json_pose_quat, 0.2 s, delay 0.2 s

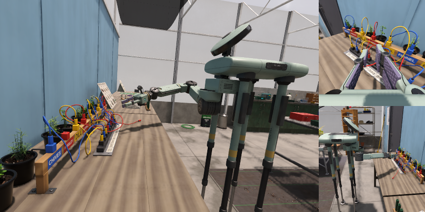R 740 -30 1010, 73 63 -26, 66 -75 1, 19. Base. Camera 666 971 1174, -13 -98 -16, -99 12 8
{"arm": {"position": [0.740, -0.030, 1.010], "rotation": [0.212, -0.743, -0.281, -0.570], "gripper": 0.019}, "base": [0.000, 0.000, 0.000]}

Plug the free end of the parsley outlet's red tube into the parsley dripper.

{"arm": {"position": [0.707, -0.137, 1.004], "rotation": [0.197, -0.799, -0.402, -0.402]}}
